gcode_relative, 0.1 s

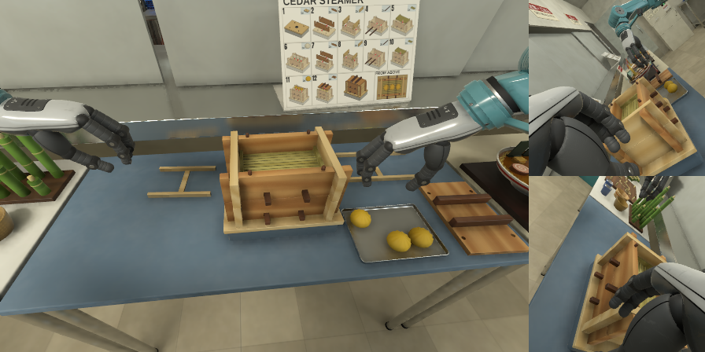R 418 -245 230, 2 -2 -100, 35 94 -1, 55, tips 16 14 124, 24 83 125, 6 84 125. L 484 214 257, 7 -40 -91, -17 90 -41, 23, tips 15 -28 125, 24 -66 125, 6 -66 125. Base. Head -5 45. Camera 175 -8 501, 71 -7 -70, -9 -100 0

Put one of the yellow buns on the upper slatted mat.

T1 G91 G1 X-1.1 Y-18.0 Z-1.8 A0.3 B0.0 C-6.0 S48.7
T1 M100 (thumb) 0.0 6.2 0.1
T1 M100 (index) 0.0 -3.6 0.0
T1 M100 (middle) 0.0 -3.5 0.0
T2 G91 G1 X0.0 Y0.0 Z0.0 A0.0 B0.0 C0.0 S22.7
